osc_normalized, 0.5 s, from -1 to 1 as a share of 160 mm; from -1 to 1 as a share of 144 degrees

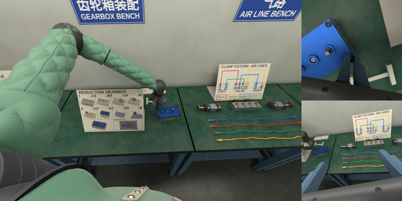R 421 -583 1372, 77 40 -50, 46 -89 1, 110. L 707 130 890, 0 0 -100, 33 94 0, 8. Base. Head 16 47. Camera 137 18 1595, 65 19 -74, 28 -96 0

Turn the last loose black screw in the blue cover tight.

[0.000, 0.000, 0.000, 0.000, 0.000, 0.000, -1.00, -0.005, -0.001, -0.003, -0.002, -0.003, 0.073, 0.58, 0.000, 0.000, 0.000, 0.000, 0.000]
